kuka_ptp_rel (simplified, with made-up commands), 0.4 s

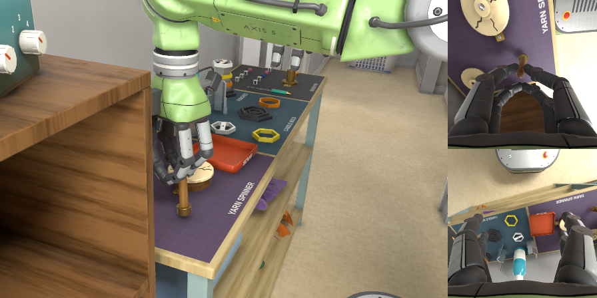R joints -27 -29 61 76 127 139 64, 386 -45 216, 0 0 -100, 0 100 0, 126, tips 18 -74 147, 18 74 147, -18 74 147, -18 -74 147. L joints 13 -5 15 85 141 117 122, 426 278 87, 0 -1 -100, -100 10 0, 5, tips 19 8 144, 18 -13 148, -18 -5 145, -18 5 144. Torso joints 720. Camera 83 694 386, 48 -76 -43, -83 -56 5

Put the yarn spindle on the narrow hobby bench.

R: PTP_REL {A1 0.00, A2 -0.49, A3 1.60, A4 -0.09, A5 -1.47, A6 1.99, A7 -1.47}
R: SET_thumb({thumb_x 0.0, thumb_y 3.0, thumb_z 0.0})
R: SET_index({index_x 0.0, index_y -2.0, index_z 0.0})
R: SET_middle({middle_x 0.0, middle_y -2.0, middle_z 0.0})
R: SET_ring({ring_x 0.0, ring_y 2.0, ring_z 0.0})
L: PTP_REL {A1 0.00, A2 -0.27, A3 0.49, A4 1.30, A5 -1.27, A6 2.27, A7 -1.26}
L: GRIP(0.0)
L: SET_thumb({thumb_x -0.8, thumb_y 9.3, thumb_z 6.2})
L: SET_index({index_x 0.0, index_y -13.0, index_z 12.1})
L: SET_middle({middle_x 0.0, middle_y -13.1, middle_z 12.1})
L: SET_ring({ring_x 0.0, ring_y 12.1, ring_z 11.1})
SET_torso({t1 -8.4})
